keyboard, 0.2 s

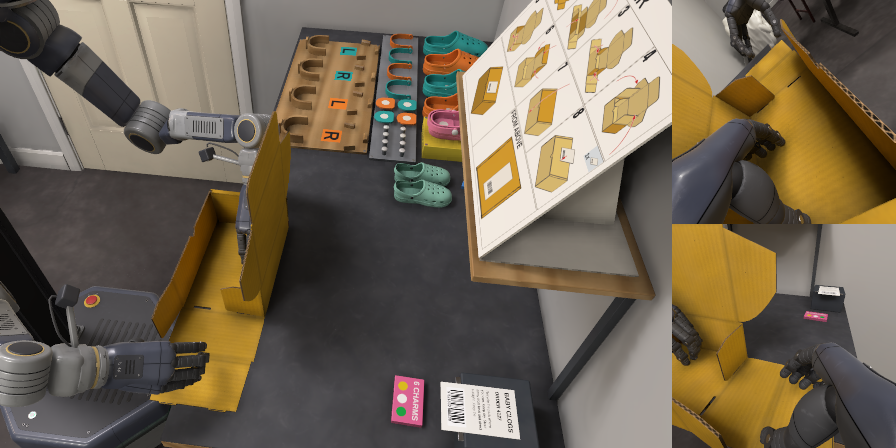R -245 778 433, 22 79 58, 98 -16 -15, 62, tips 15 9 124, 21 86 126, 4 86 125, -13 85 122, -28 88 110. L -151 821 697, 6 100 0, 8 0 100, 87, tips 14 1 125, 21 -99 125, 3 -103 124, -13 -98 121, -28 -98 106. Base. Camera 1618, 2 73 68, 100 -2 0

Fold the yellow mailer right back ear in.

R> a38 f6 w1 k11 q3 l3 L> x15
